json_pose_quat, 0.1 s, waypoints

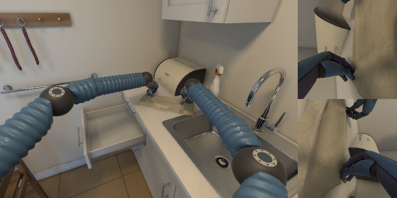R 1134 -129 931, 41 -35 -84, 68 73 3, 0, tips 15 37 144, 23 46 142, 5 49 143, -11 42 138. L 1137 173 930, 29 44 -85, -87 49 -4, 0, tips 14 -37 143, 23 -50 142, 6 -48 142, -10 -44 137. Camera 241 -167 1457, 80 30 -51, 36 -93 0
{"right": {"position": [1.134, -0.129, 0.931], "rotation": [0.267, 0.357, 0.891, -0.089], "gripper": 0.000, "thumb": [0.015, 0.037, 0.144], "index": [0.023, 0.046, 0.142], "middle": [0.005, 0.049, 0.143], "ring": [-0.011, 0.042, 0.138]}, "left": {"position": [1.137, 0.173, 0.930], "rotation": [0.249, -0.489, 0.827, 0.120], "gripper": 0.000, "thumb": [0.014, -0.037, 0.143], "index": [0.023, -0.050, 0.142], "middle": [0.006, -0.048, 0.142], "ring": [-0.010, -0.044, 0.137]}}

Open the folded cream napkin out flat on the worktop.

{"right": {"position": [1.135, -0.130, 0.932], "rotation": [0.268, 0.356, 0.891, -0.089], "gripper": 0.001, "thumb": [0.015, 0.043, 0.143], "index": [0.022, 0.044, 0.141], "middle": [0.005, 0.045, 0.141]}, "left": {"position": [1.138, 0.172, 0.931], "rotation": [0.250, -0.486, 0.829, 0.118], "thumb": [0.015, -0.032, 0.144], "index": [0.023, -0.052, 0.142], "middle": [0.006, -0.052, 0.142], "ring": [-0.010, -0.052, 0.137]}}
